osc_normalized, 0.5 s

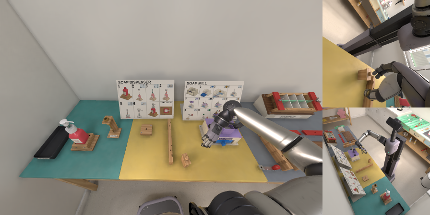R 338 -293 173, 19 19 -96, -73 69 0, 38, tips 13 14 104, 20 65 105, 5 65 105, -8 34 55. Base. Head -12 46. Camera 129 -19 683, 68 -14 -72, -20 -98 0

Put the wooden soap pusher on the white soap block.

[-0.136, 0.394, -0.113, -0.011, -0.002, 0.568, 0.05, 0.000, 0.000, 0.000, 0.000, 0.000, 0.000, 0.000, 0.000, 0.000, 0.000, 0.000, 0.000, 0.000, 0.000, 0.000, 0.000, 0.000]
